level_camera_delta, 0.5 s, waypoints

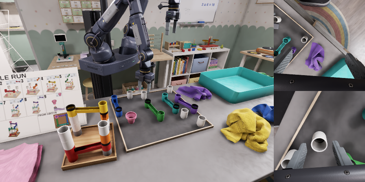R 50 442 787, 0 100 0, 83 1 -55, 53. L 223 119 985, 0 100 0, 56 0 83, 110. Base. Camera 1298, 0 50 87, 100 -1 0

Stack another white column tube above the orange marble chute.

R500532500 L500500500 B500500500
